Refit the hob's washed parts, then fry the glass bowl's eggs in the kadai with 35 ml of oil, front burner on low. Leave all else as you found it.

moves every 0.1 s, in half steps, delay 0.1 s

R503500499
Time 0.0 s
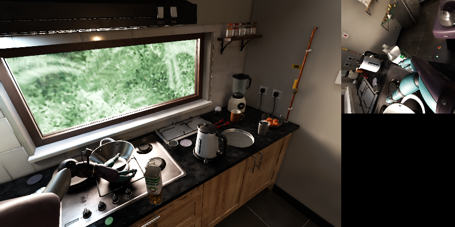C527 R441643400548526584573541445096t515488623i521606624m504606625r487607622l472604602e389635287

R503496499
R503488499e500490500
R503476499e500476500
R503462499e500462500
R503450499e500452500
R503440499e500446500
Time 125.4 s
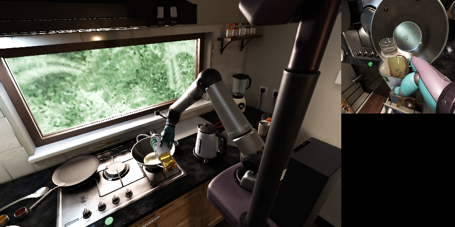C527 R480646431470522407485595527053t513516624i521584625m504584625r487584622l472578609e540550415

hold
hold
hold
hold
R507488495503496504500
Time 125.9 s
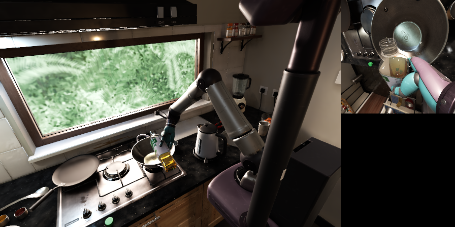C527 R480646431470522407485595527053t513516624i521584625m504584625r487584622l472578609e540550415

R512478490510490507500
R517464484516484513500
R519456480522478518500
R521450477525474522500
R523446476527472522500
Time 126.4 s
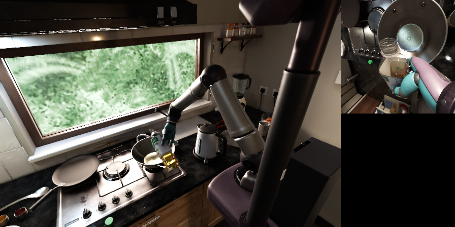C527 R483640428478531407472589536053t513516624i521584625m504584625r487584622l472578609e545544409

R524446474527472522500
R524446474527474522500
R521448472527474522500
R515454470526474524500
R501466462524474528500
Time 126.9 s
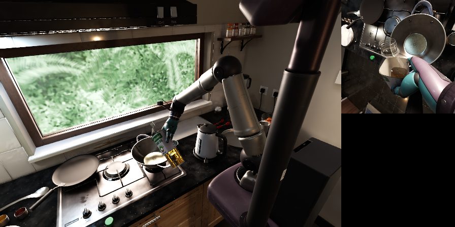C527 R488630422490547412449573545053t513516624i521584625m504584625r487584622l472578609e554535399

R489480456520476532500
R481490450519476534500
R477496448517476533500
R476496445517476533500
R476496445516476535500
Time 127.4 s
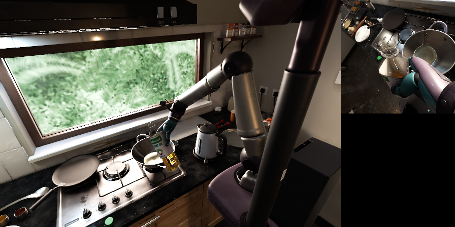C527 R484629412492557418425551542053t513516624i521584625m504584625r487584622l472578609e559532394

R476494445516478535500
R478496446516478535500
R477496448516478535500
R475498447518476536500
R475506447518476536500
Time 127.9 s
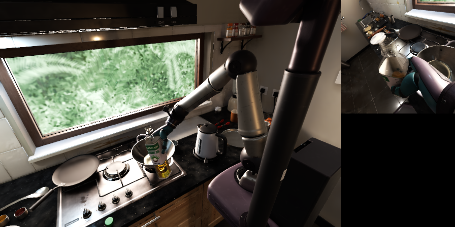C527 R478629401490564424409524532053t513516624i520583625m504584625r487584622l472578609e561531393

R477520448517476533500e487508513
R481544454514480530500e473516531
R486564461512484524500
R492576476507490517500
R499580488
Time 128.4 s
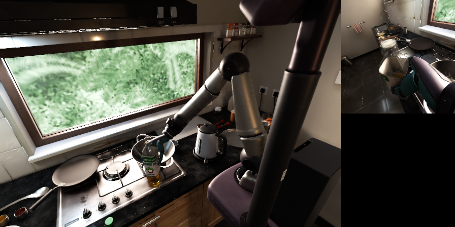C527 R474639392487569429402502520053t514516624i520583625m504584625r487583622l472578609e555535400

R502580496
R504578497
R503578499
R503572499502500501500
R504560500
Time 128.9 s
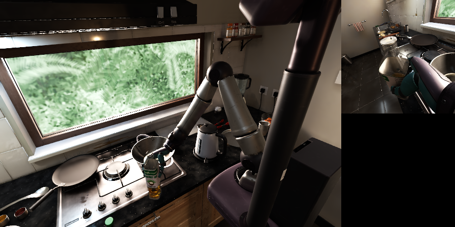C527 R473656391487569429402501519053t514516624i520583625m504584625r487583622l472578609e547545413

R504544500
R504532500
R503526499t502527494
R503516499
hold
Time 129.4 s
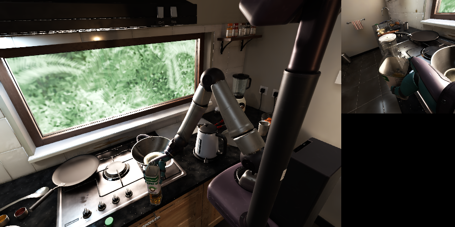C527 R473665391486569429402500519053t513516624i520583625m504584625r487583622l472578609e543551419

hold
hold
R503500499502500501500t501514498i500492499m500495499r500498500
Rt501500500i500500501m500499500r500499500
Rt500498500i500502500m500502500r500502500l500502500
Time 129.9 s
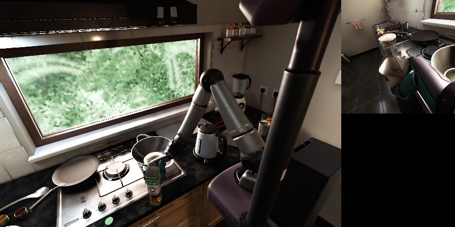C527 R473665391486570429402500519055t514514624i520584625m504584625r487583622l472578609e543551419

Rt500497500i500504500m500504500r500505500l500505500
Rt500488500i500510500m500510500r500511500l500512499
Rt500475498i500519499m500523499r500521500l500520495
Rt501476497i500515499m500518499l500519493
Rt501487498i500508498m500509499
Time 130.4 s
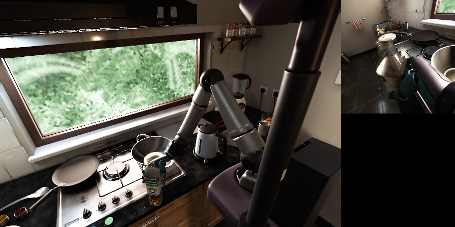C527 R474665391486570430402500519096t514490623i521604625m504606625r487605622l472600605e543551419

Rt501497499m500501500r501502499
Rt500501501
Ri501503499
Ri501505498
Ri501505498
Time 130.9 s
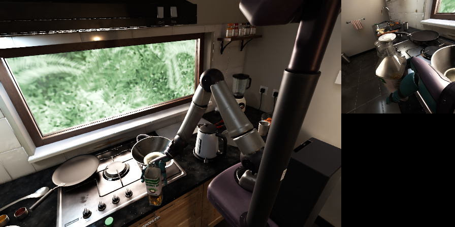C527 R473665391486570430402500519096t515488623i521603625m504607625r488607621l472604602e543551419

Ri501505498
hold
Ri500505498
Ri500505498
Ri500505498
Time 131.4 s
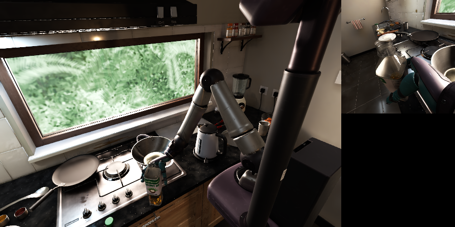C527 R473665391486570430402500519096t515488623i521605624m504607625r488607621l472604602e543551419

R503498499
hold
hold
Ri500502499
hold
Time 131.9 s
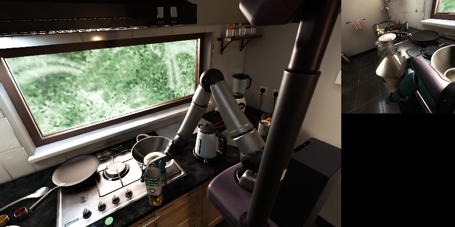C527 R473665391486570430402500519096t515488623i521607624m504607625r488607621l472604602e543551419

Ri500502499
Ri500502499
hold
hold
hold
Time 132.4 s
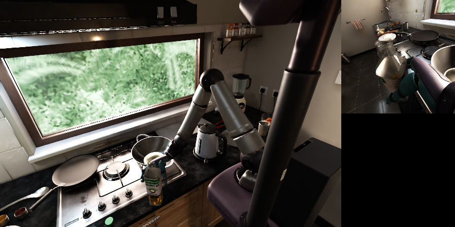C527 R473665391486570430402500519096t515488623i521605625m504607625r488607621l472604602e543551419

Ri500504498
hold
hold
hold
hold
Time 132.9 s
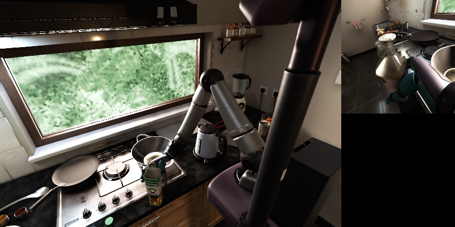C527 R473665391486570430402500519096t515488623i521605624m504607625r488607621l472604602e543551419

Ri500505498
hold
hold
Ri501504498
hold
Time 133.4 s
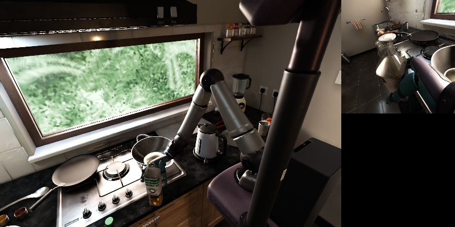C527 R473665391486570430402500519096t515488623i521607624m504607625r488607621l472604602e543551419

hold
hold
hold
hold
hold
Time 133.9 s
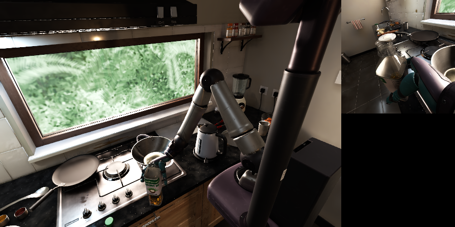C527 R473665391486570430402500519096t515488623i521607624m504607625r488607621l472604602e543551419

hold
Ri500505497
hold
hold
hold
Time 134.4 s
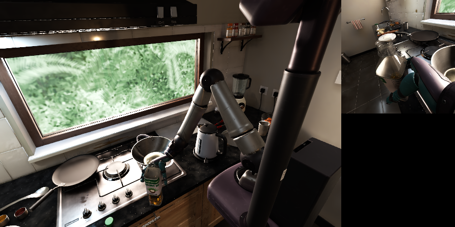C527 R473665391486570430402500519096t515488623i521608623m504607625r488607621l472604602e543551419

Ri501504498
hold
R505490507
R508476520
R511458537
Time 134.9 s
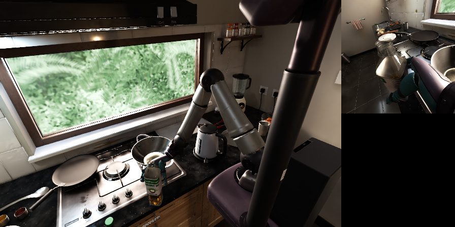C527 R474664392486570430402500519096t515488623i522608623m504607625r488607621l472604602e544550418

R513446549i499500500
R515440555i500499500
R516436557i500499500
R514434556e523470467
R515428555
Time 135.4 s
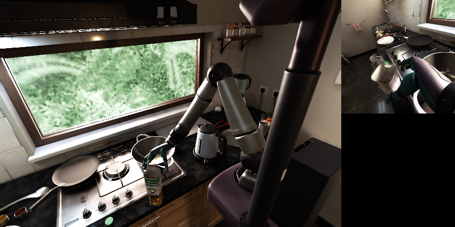C527 R476652404486570430402500519096t515488623i521602625m504607625r488607621l472604602e551543413

R513428549
R512432542i500504499
R510450530
R507470517
hold
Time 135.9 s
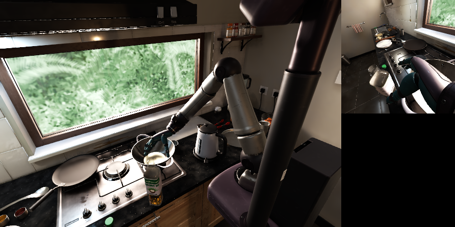C527 R478639412486570430402500519096t515488623i521606624m504607625r488607621l472604602e555539407

hold
hold
hold
hold
hold
